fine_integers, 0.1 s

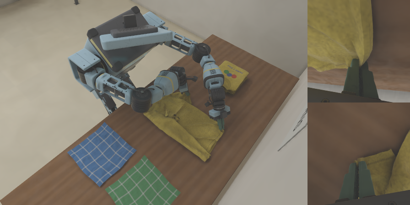R 456 180 817, 30 31 -90, 71 -70 0, 4. L 748 124 800, 53 -22 -82, 38 93 -1, 3. Base. Camera 879 -669 1903, -39 47 -79, 74 67 4
45610,18028,81682,-26832,-11156,-6036,352,74781,12398,80016,4852,24957,-1650,281,0,0,0

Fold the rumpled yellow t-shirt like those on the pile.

45638,16449,84383,-26843,-11148,-6022,0,74835,11761,81114,4855,24938,-1653,568,-2,1,1
